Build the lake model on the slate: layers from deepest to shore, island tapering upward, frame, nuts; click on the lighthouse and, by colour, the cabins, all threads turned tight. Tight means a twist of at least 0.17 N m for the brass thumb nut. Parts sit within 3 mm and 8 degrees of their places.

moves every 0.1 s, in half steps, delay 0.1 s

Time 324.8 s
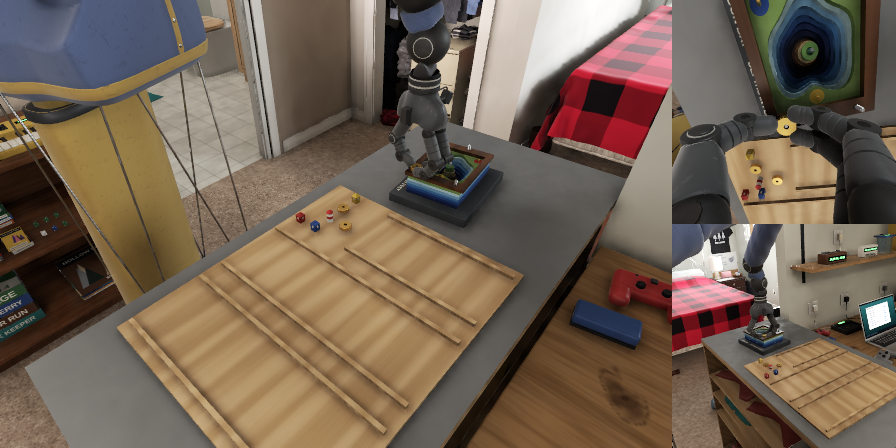C539 R537621448500600500552500414012t500481658i515513660m485518660e472459397

R498498503500604500500t500508496i500494497m500492497
R498498503500602500500e498546470
R498498503500600500500
R498498503500602500500
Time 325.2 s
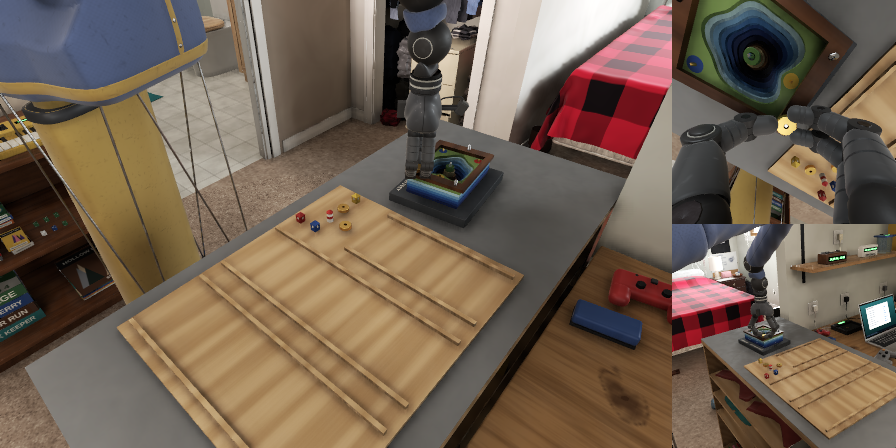C539 R537621447500600500476500403012t500481658i515513660m485518660e471469389

R498498503500602500500
R498500503500600500500e497544479
R497500505500598500500
R497498505499600502500
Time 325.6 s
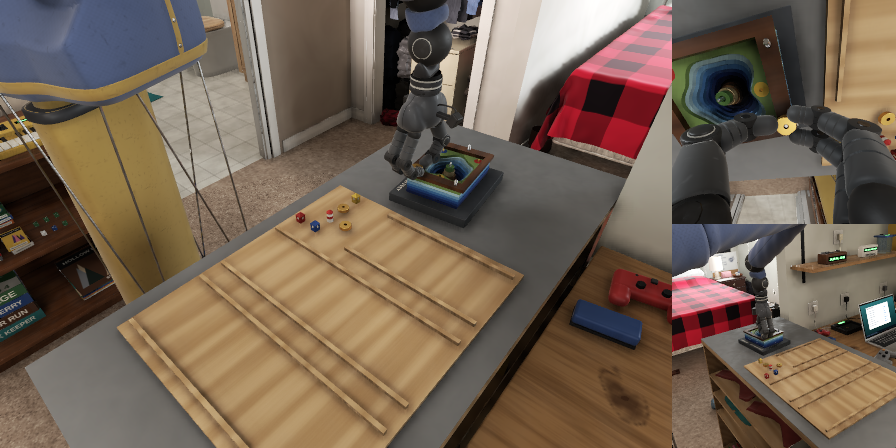C539 R537621447500600500411500455011t500481658i515513660m485517660e469480381

R497498505500600500500
R497500505500602500500e495542482
R497500505500602500500
R498498506499600502500
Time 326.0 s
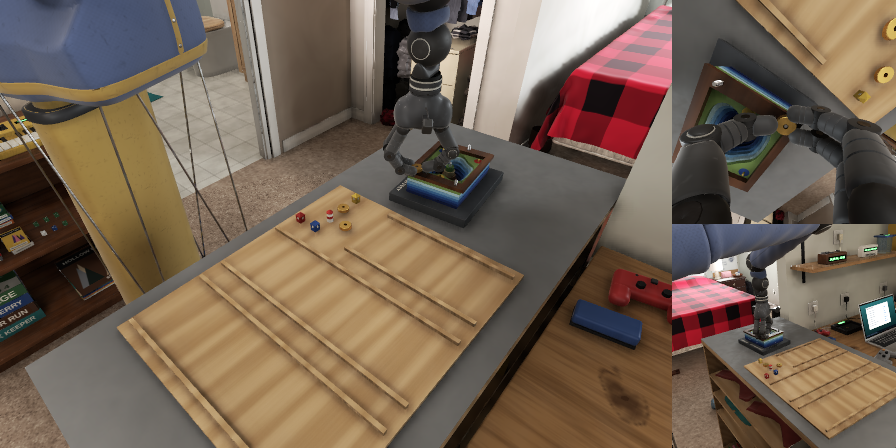C539 R537621447500600500402500521011t500481658i515513660m485517660e468487378

R498498506500598500500
R499500504500596500500e497536491
R499500504500596500500
R499498504500598500500
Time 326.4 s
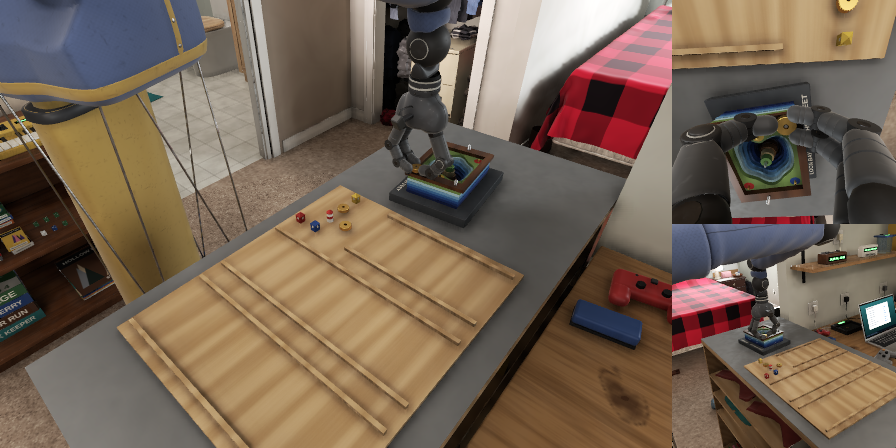C539 R537621446500600500442500581011t500481658i515513660m485517660e466495374

R499498504500598500500
R499500504500596500500
R499500504500596500500e501530498
R499498504502598501500
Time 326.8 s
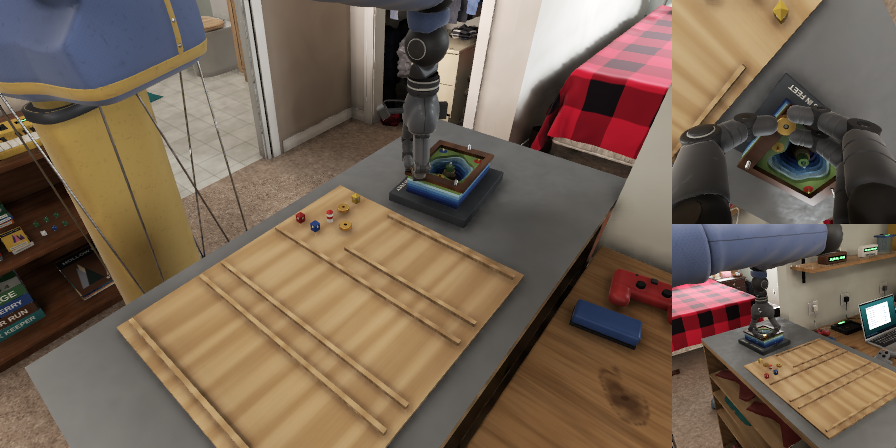C539 R536621447501600500511500599011t500481658i515513660m485517660e465503372

R499498504502596501500
R501500503500598500500e498530499
R501500503499598502500
R501498503499596502500
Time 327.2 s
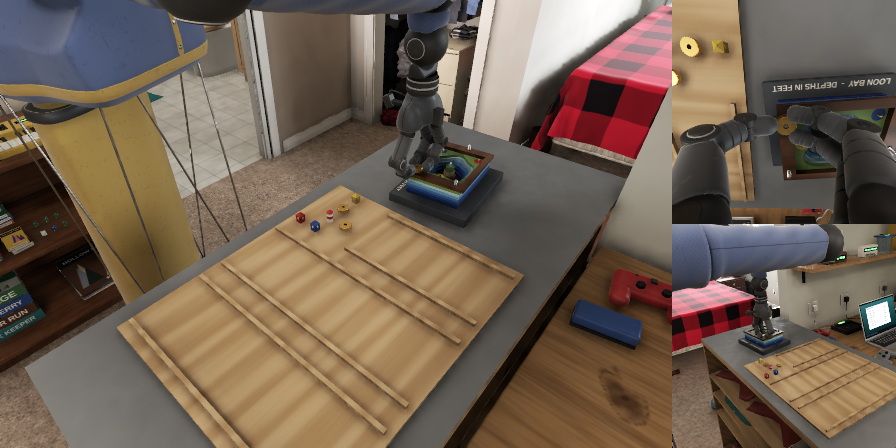C539 R536621447500600500575500566011t500481658i515513660m485517660e464509371

R501500503500596500500
R499500502500596500500e496526499
R500500500500596500500
R500500500500596500500
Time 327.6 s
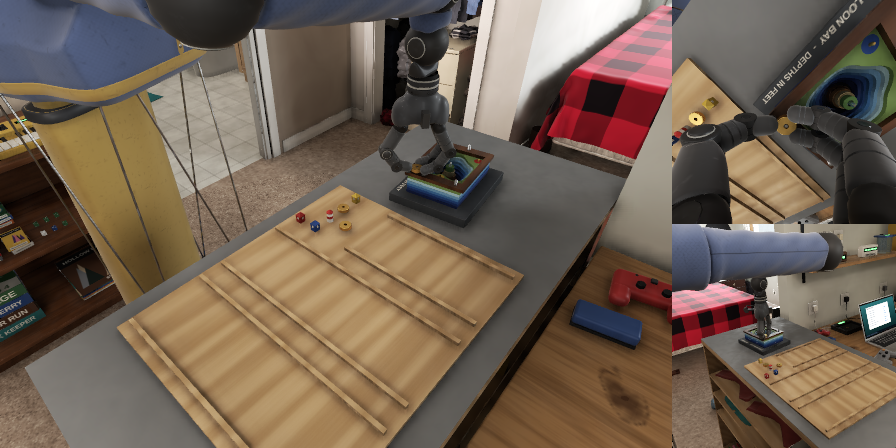C539 R536621448500600500600500499011t500481658i515513660m485517660e464515371

R499500502500580500500t500505498i500497499m500496498
R498500499500544500500t500501500i500499500m500499500
R498500499t500499500i500501500m500501500
Rt500498500i500502500m500503500
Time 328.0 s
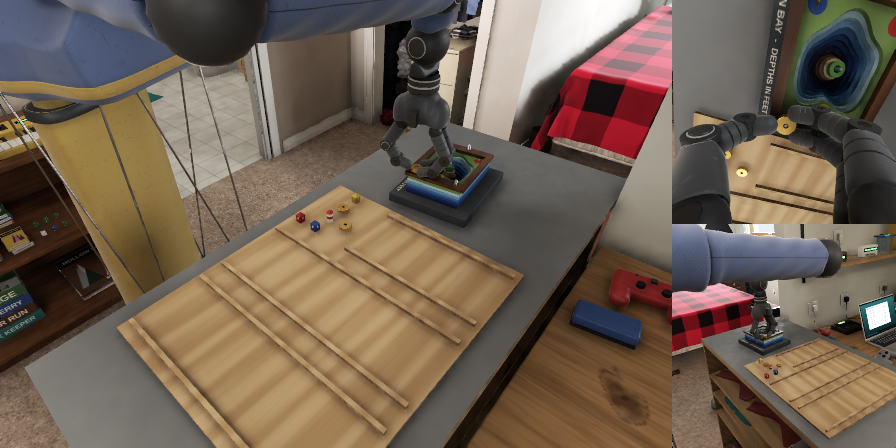C539 R537621448500600500588500453013t500480658i515514660m485518661e463519372

Rt500497500i500504500m500504500
Rt500495500i500508500m500505500
Ri500509500m500503500
R498498503t500499500i500508500
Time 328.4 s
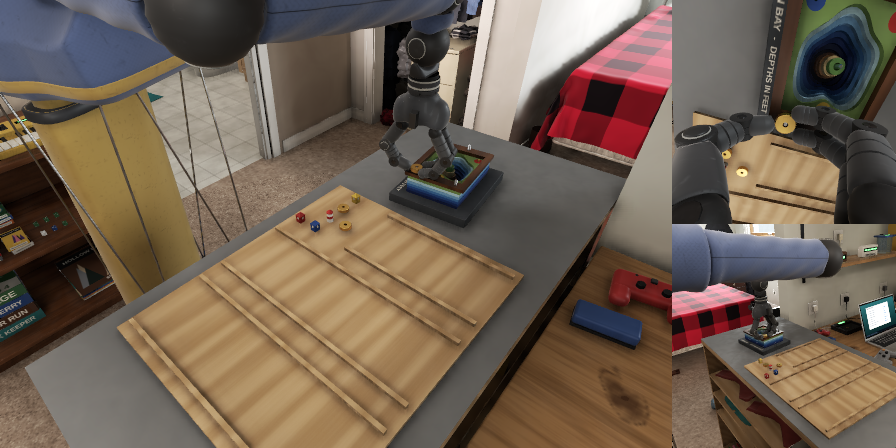C539 R536621447500600500588500453022t500476658i515519660m485522660e463519371

Ri500503500
Ri500499500
hold
hold
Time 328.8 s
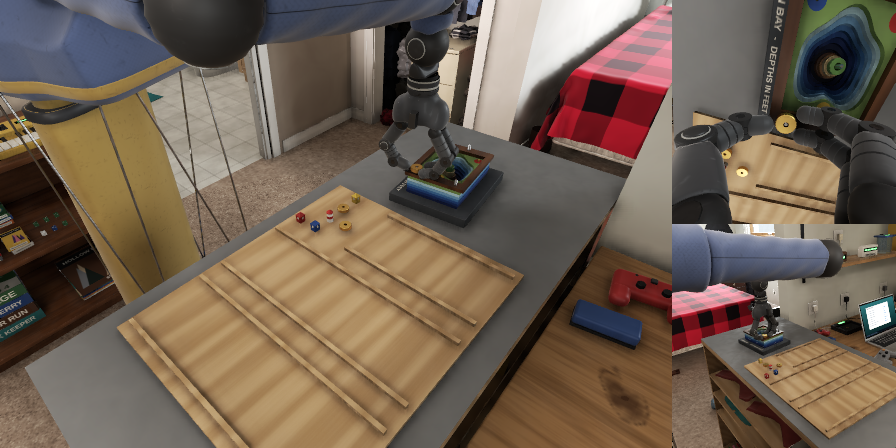C539 R536621447500600500589500454025t500476658i515523660m485523660e463519371

R499498502500460500500e501486498
R499498502500418500500
R499496502498404499500
R501496503500404500500
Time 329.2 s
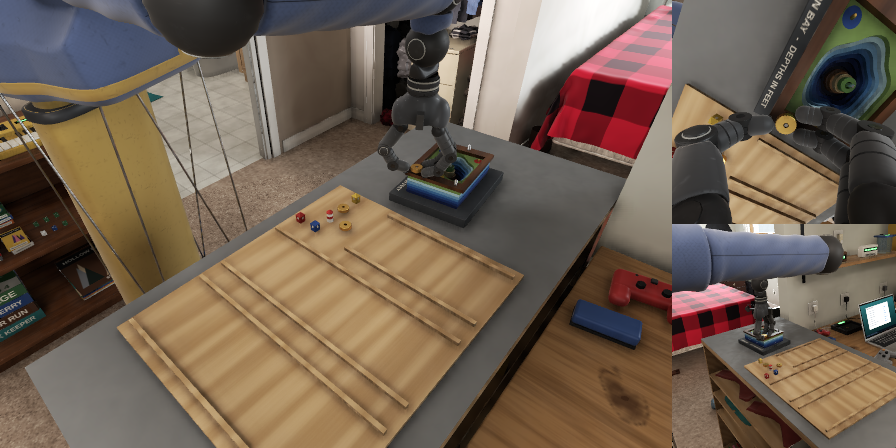C539 R536621447500600500600500491024t500476658i515523660m485522660e463517371

R499496502500404500500e505476503
R500496500500404500500
R502496501500404500500
R499500502500404500500e505476503
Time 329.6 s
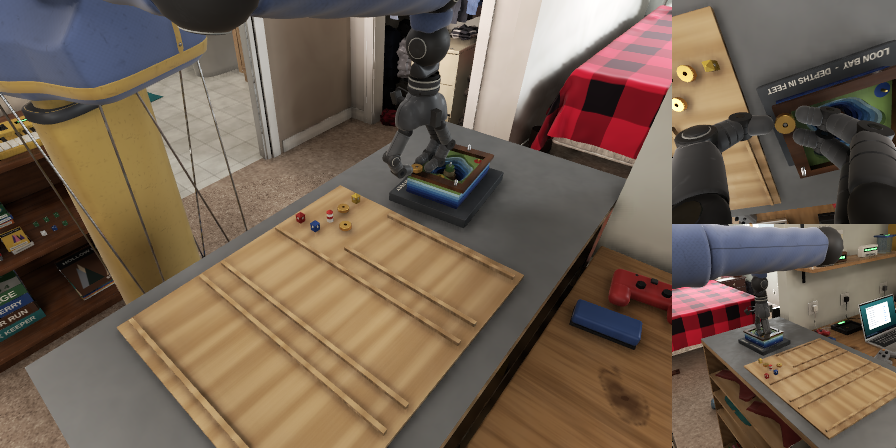C539 R536621447500600500580500560024t500476658i515523660m485522660e464511372

R501496503501404498500
R501494503500404500500
R502494501498404499500e509470508
R501500503498406499500
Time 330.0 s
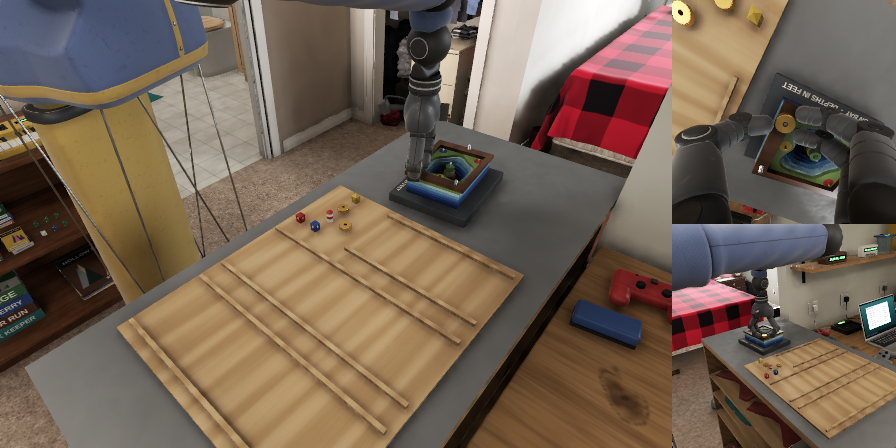C539 R537621447500600500519500598024t500476658i515523660m485522660e465505372

R502498504500404500500e508466510
R499500504500404500500
R501494503498404499500
R501496503498406499500
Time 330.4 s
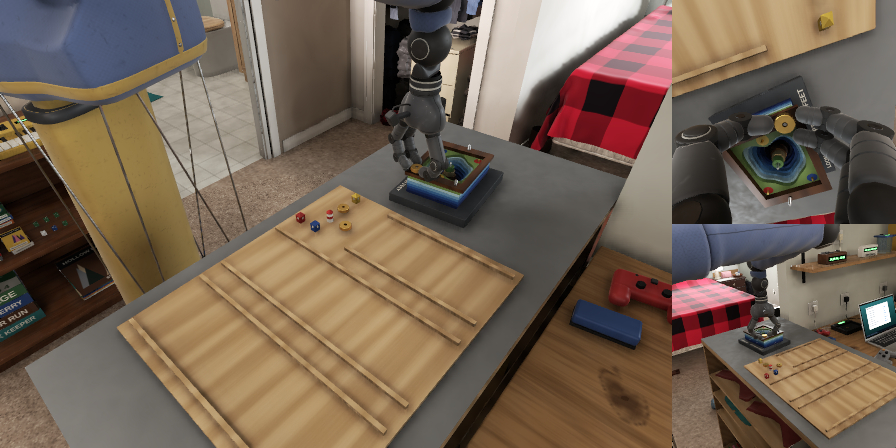C539 R537621447500600500440500580024t500476658i515523660m485522660e467496375

R499496504500404500500e505472511
R499498504500402500500
R499496504500402500500e506462516
R499496504500400500500
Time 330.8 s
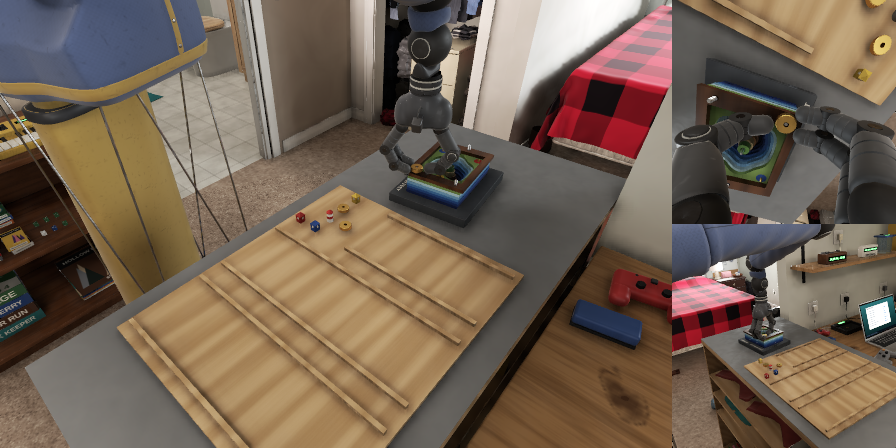C539 R537621447500600500404500527024t500476658i515523660m485522660e468491377

R499496504500400500500
R498496506500400500500
R498498506501400498500e507466522
R498498503499400497500
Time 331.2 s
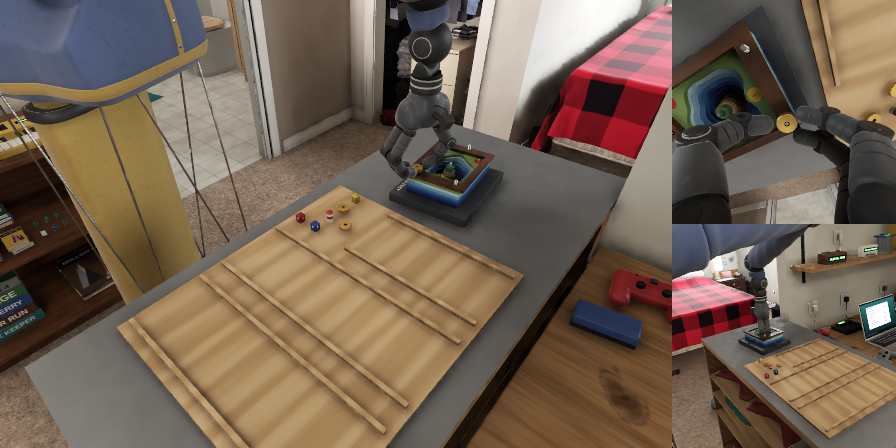C539 R537621448499600500412499452024t500476658i515523660m485522660e469482381

R496496502498402499500
R498496503500400500500e507462529
R498498503500400500500
R498496503500402500500
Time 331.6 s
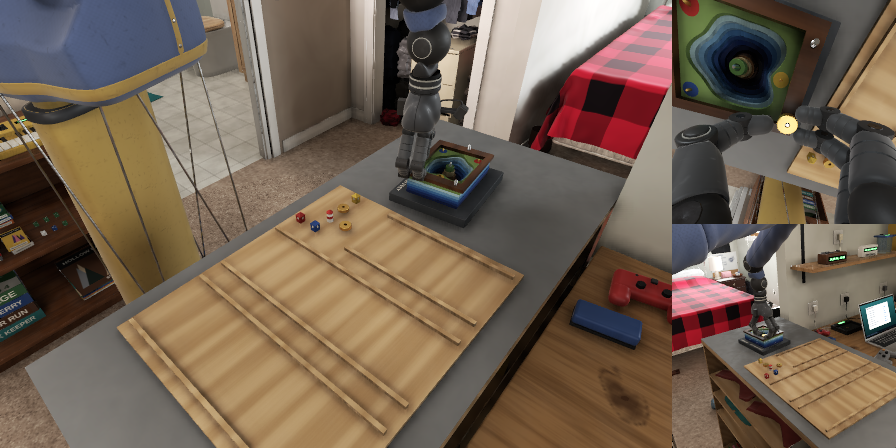C539 R537621448500600500469500405024t500476658i515523660m485522660e471472387

R496496502500398500500
R497496501498396499500
R498496503499396497500e509462542
R498498503500396500500
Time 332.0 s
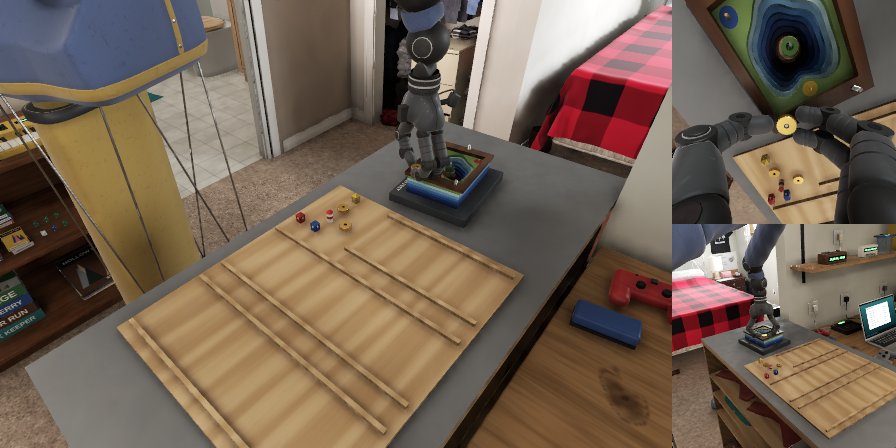C539 R537621448500600500554500416024t500476658i515523660m485522660e472461397

R496498502500414500500t500505500i500495500m500495500
R497498501500454500500
Ri500495500m500495500
Rt500503500i500495500m500500499
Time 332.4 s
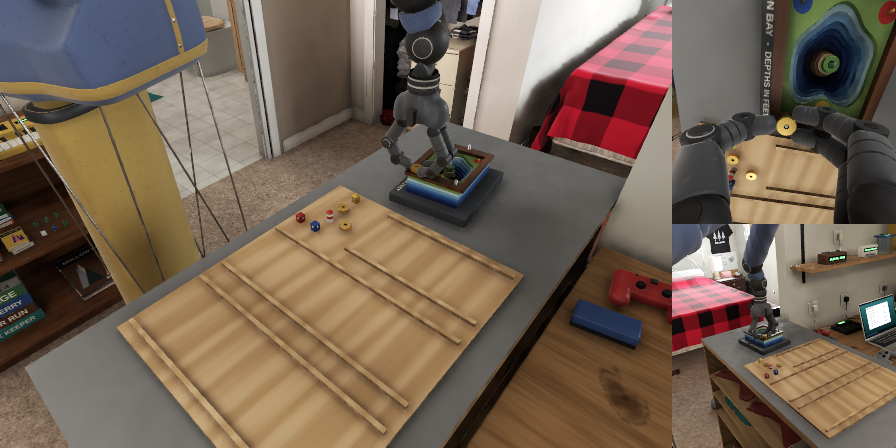C539 R536621448500600500583500444017t500480658i515518660m485520661e473456401

Rt500498500i500495500
Ri500495500
Rt500500499i500499499m500498499
Rt500504498i500498498m500496499
Rt500505498
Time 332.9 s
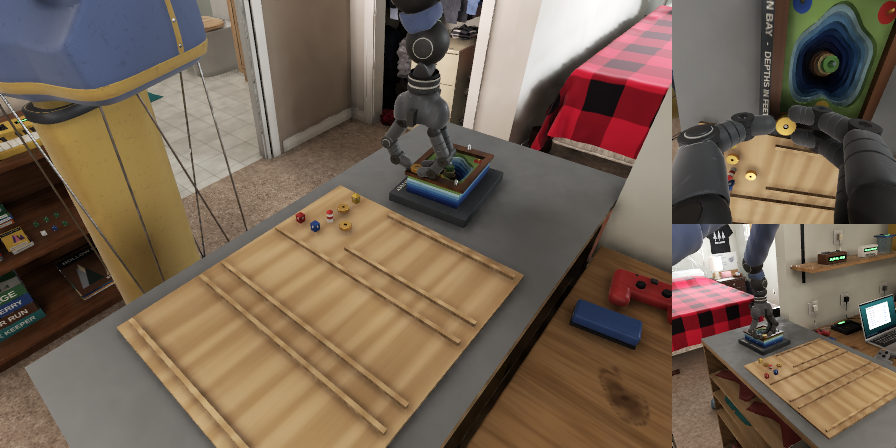C539 R536621448500600500583500444016t500479658i515514660m485519660e473456401

hold
Rt500504498i500497498m500496498
Rt500505498i500496498m500495498
hold
Rt500505498
Rm500494498
R501496503500516500500t500505498i500496499
R501496503500558500500
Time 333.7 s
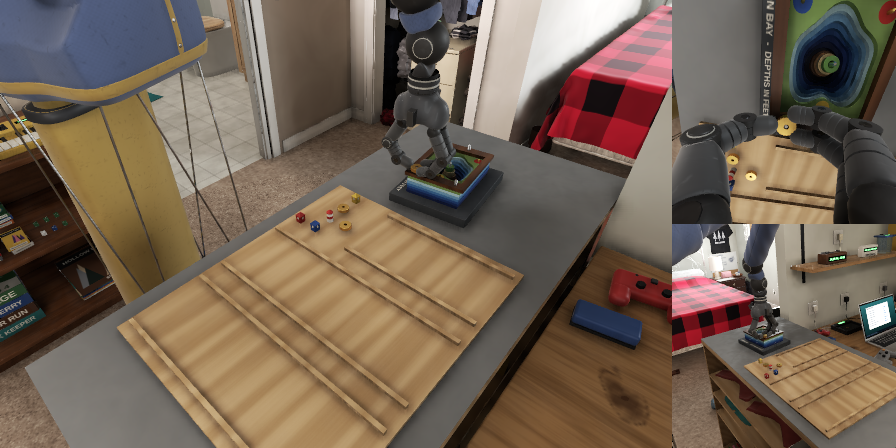C539 R536621448500600500582500442012t500481658i515513659m485518660e473456401

R501498503500592500500
R499498504500602500500t500506497
R498498503500604500500t500507497i500496498m500493497e498544467
R498498503500604500500t500507496i500495497m500492496
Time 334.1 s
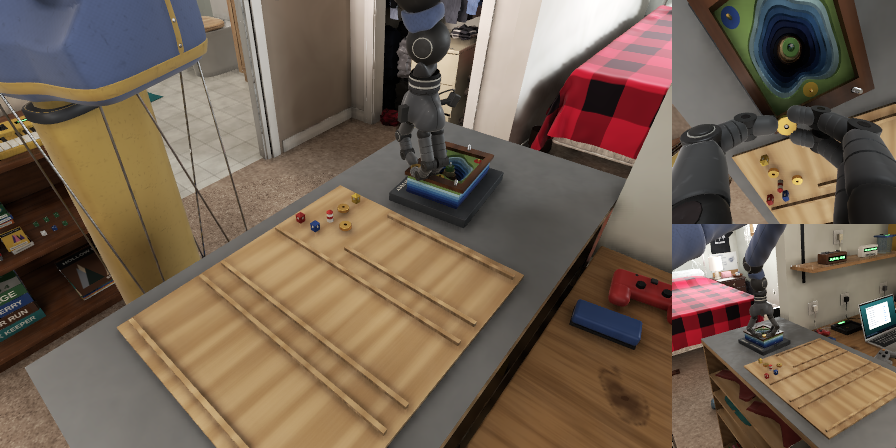C539 R537621448500600500528500404012t500482658i515513660m485518660e472463394

R498498503500602500500
R498498503500600500500
R498498503500600500500
R498498503500600500500e499544480
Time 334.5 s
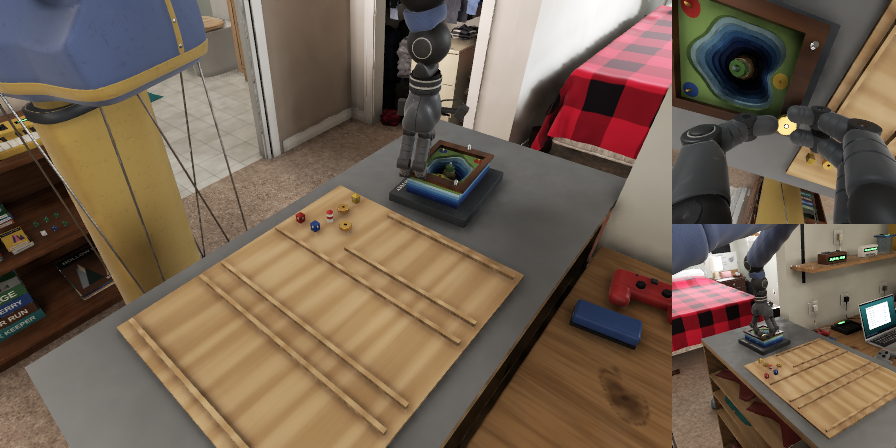C539 R537621447500600500453500412011t500482658i515513659m485518660e470472386

R497498505500600500500
R497498505500600500500
R497498505502600501500
R497498505502600501500e497542486
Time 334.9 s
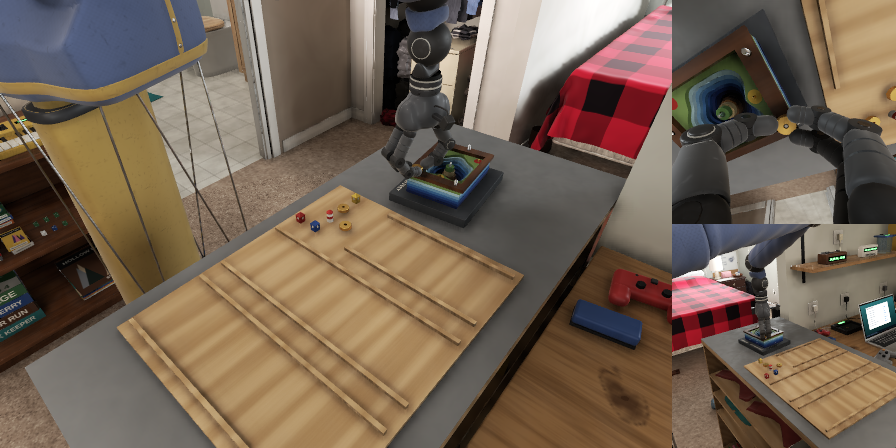C539 R537621447500600500405500469011t500482658i515513659m485517660e469482381

R498498506499600502500
R498498506499600502500
R498498506500598500500
R498498506500596500500e497536491
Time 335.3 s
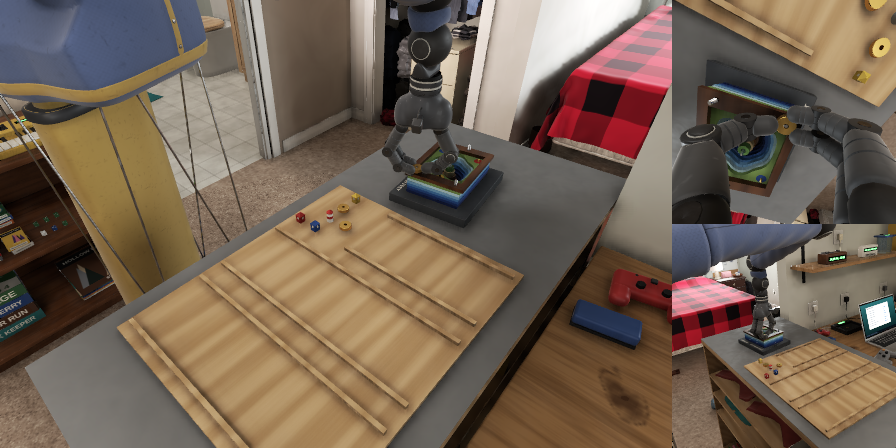C539 R537621446500600500415500552011t500482658i515513659m485517660e467493375

R498498506500598500500
R498498506500594500500
R498498506500594500500
R501498506500596500500
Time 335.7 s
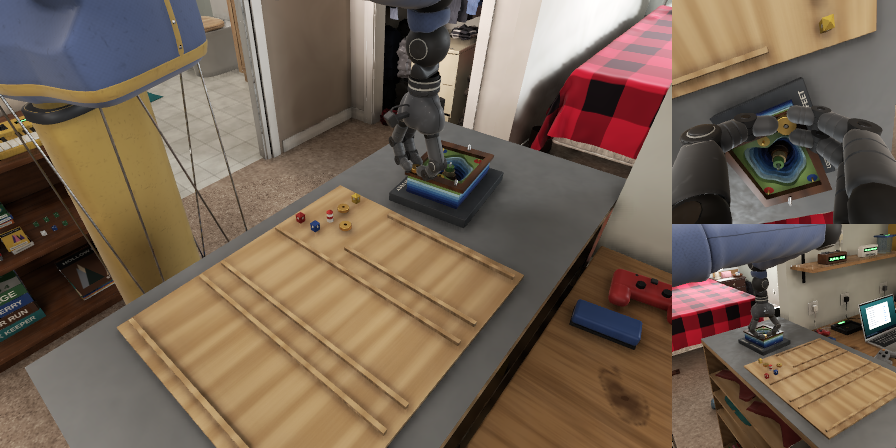C539 R537621446500600500472500596011t500482658i515513659m485517660e465500373

R501498506500596500500i500496499e501530498
R501498506500594500500
R501498506502596501500
R501498506502596501500e498530499
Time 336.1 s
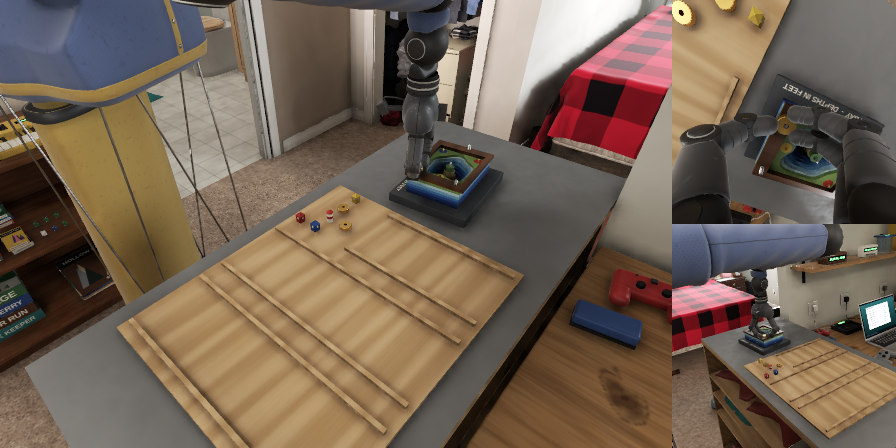C539 R536621447500600500543499590011t500481658i515513660m485517659e464507371

R501498503499596502500
R501500503499596502500
R501498503500596500500
R501498503500596500500e495522497
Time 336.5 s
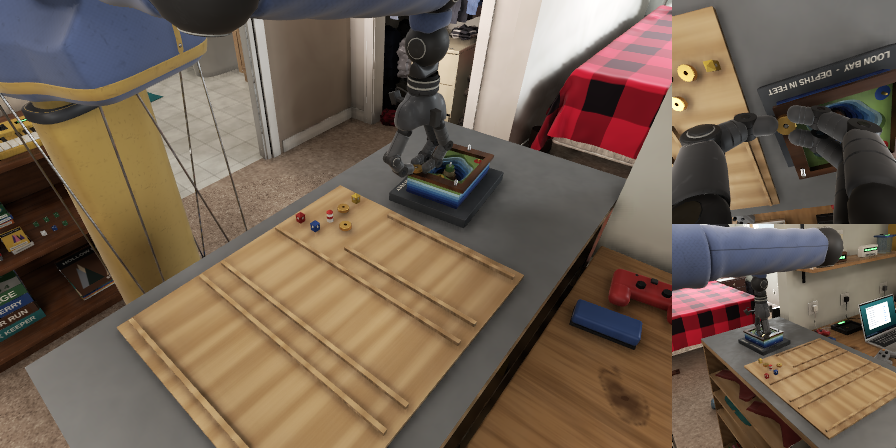C539 R536621447500600500589500546011t500482658i515513660m485517659e464512372

R501500503500596500500
R501498503500596500500
R499498502500592500500
R499500502500570500500t500504498i500498499m500497498e499514502
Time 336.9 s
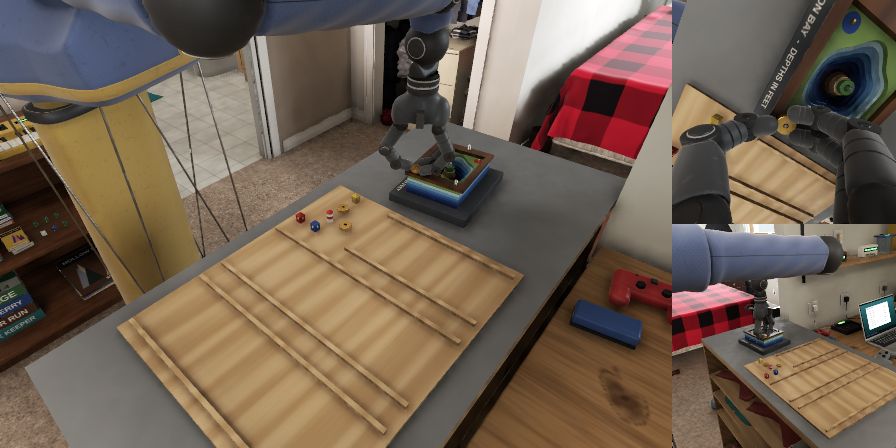C539 R536621448500600500597500475011t500482658i515513660m485517659e463517371

R500500500500534500500t500499500i500499500m500499500
Rt500498500i500501500m500501500
Rt500498500i500503500m500503500
Rt500497500i500505500m500504500
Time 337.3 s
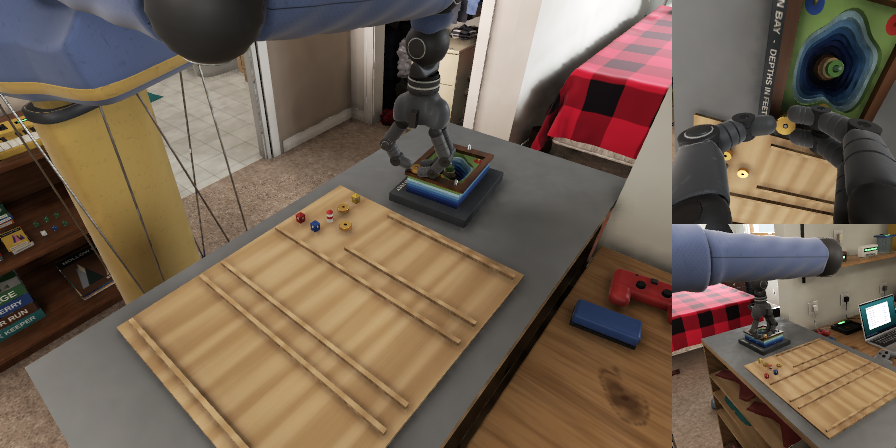C539 R537621448500600500588500453015t500479658i515514660m485518660e463519371

R497498501t500496500i500509500m500505500
Ri500509500m500502500
Rt500499500i500508500m500501500
Ri500502500
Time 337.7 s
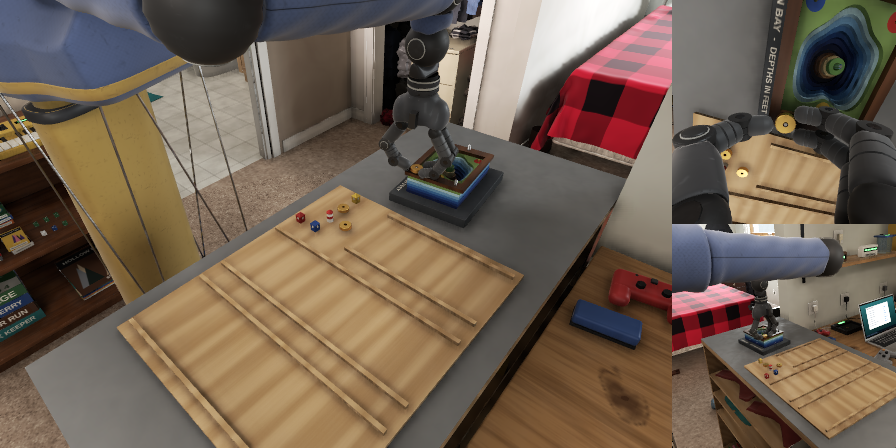C539 R536621447500600500588500453025t500475658i515522660m485522660e463519371

Rt500501501
Ri500498500
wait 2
R499498502498460499500
R499498502498418499500
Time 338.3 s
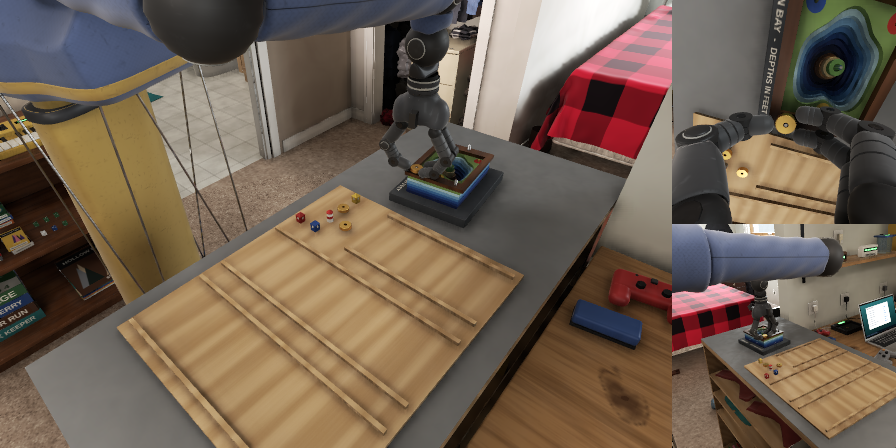C539 R536621448500600500588500453024t500476659i515523660m485522660e463519371

R499496502500404500500
R499496502500404500500e503474499
R499498502500404500500
R500496500498404499500
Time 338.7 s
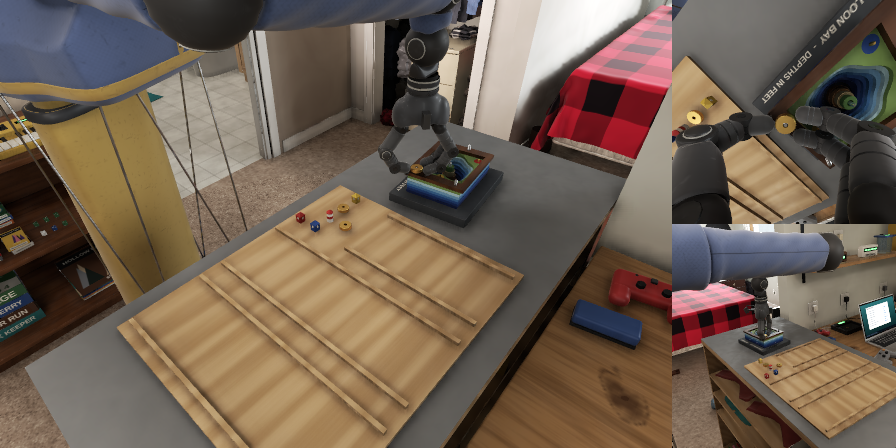C539 R536621447500600500598500518024t500476659i515523660m485522660e464514371

R500496500498406499500
R499498502500404500500e507476507
R501496503500402500500
R502496501500406500500
